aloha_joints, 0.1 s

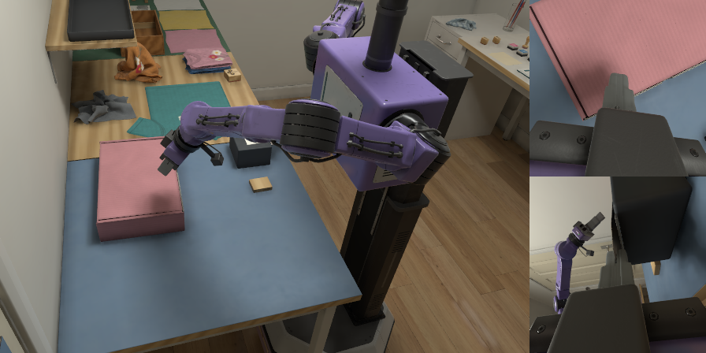R joints 75 132 11 130 52 -75 -84, 167 -282 81, 93 37 0, 0 0 -100, 0. L joints 116 8 56 93 81 43 -143, 552 -78 159, 41 -33 -85, -62 -79 0, 0. Torso joints 730. Base. Camera 631 825 896, -28 -71 -64, -95 31 7
[2.032, 0.147, 0.980, 1.622, 1.409, 0.758, -2.488, 0.00, 1.311, 2.295, 0.196, 2.269, 0.915, -1.308, -1.468, 0.00, 0.730, 0.000, 0.000, 0.000]

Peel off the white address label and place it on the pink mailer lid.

[2.033, 0.147, 0.980, 1.623, 1.409, 0.758, -2.487, 0.00, 1.266, 2.306, 0.223, 2.289, 0.911, -1.325, -1.457, 0.00, 0.730, 0.000, 0.000, 0.000]
